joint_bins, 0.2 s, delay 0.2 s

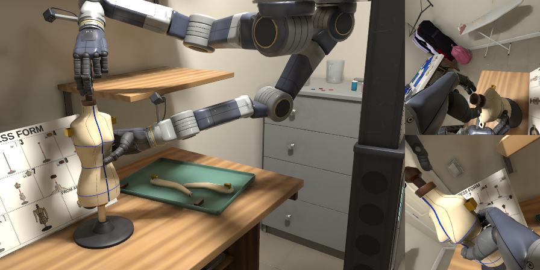R joints -54 45 -10 38 -57 -21 146, 496 387 217, 18 92 -34, 98 -19 0, 65, tips 15 7 125, 21 90 126, 4 84 125, -12 85 122, -27 84 109. L joints -20 89 69 63 -117 -103 76, 500 394 394, 0 0 -100, 62 -78 0, 37, tips 15 -21 124, 23 -73 125, 6 -73 125, -10 -41 66, -22 -39 60. Torso joints 698. Base. Camera -227 1043 560, 51 -81 -30, -85 -52 -3

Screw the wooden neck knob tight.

128 128 128 128 128 128 128 154 128 125 128 128 127 128 127 130 128 127 130 128 128 127 128 128 128 128 128 128 128 128 99 128 128 128 128 128 128 128 128 128 128 128 128 128 128 128 128 128 128 128
